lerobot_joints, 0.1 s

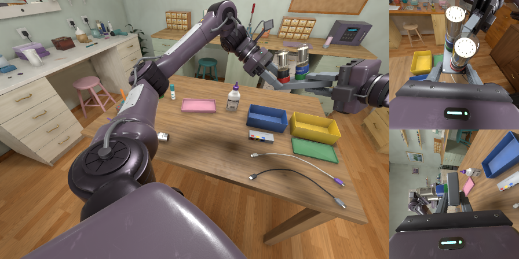R joints 91 14 -70 72 -40 15 157, 608 195 333, 20 92 -33, 13 -36 -93, 28. L joints 87 61 -56 71 -81 40 -136, 596 275 308, 30 -83 -47, -94 -34 1, 57. Torso joints 610. Camera 104 69 543, 41 57 -71, 81 -59 0
{"right_j1.pos": 90.8, "right_j2.pos": 13.7, "right_j3.pos": -70.4, "right_j4.pos": 72.1, "right_j5.pos": -40.4, "right_j6.pos": 15.5, "right_j7.pos": 156.9, "right_grip.pos": 26, "left_j1.pos": 87.2, "left_j2.pos": 60.6, "left_j3.pos": -56.3, "left_j4.pos": 71.3, "left_j5.pos": -80.7, "left_j6.pos": 39.6, "left_j7.pos": -135.8, "left_grip.pos": 52, "t1.pos": 609.8}

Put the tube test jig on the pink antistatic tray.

{"right_j1.pos": 90.7, "right_j2.pos": 13.7, "right_j3.pos": -70.5, "right_j4.pos": 72.1, "right_j5.pos": -40.4, "right_j6.pos": 15.4, "right_j7.pos": 156.9, "right_grip.pos": 36, "left_j1.pos": 87.2, "left_j2.pos": 60.6, "left_j3.pos": -56.2, "left_j4.pos": 71.4, "left_j5.pos": -80.6, "left_j6.pos": 39.6, "left_j7.pos": -135.8, "left_grip.pos": 43, "t1.pos": 609.8}
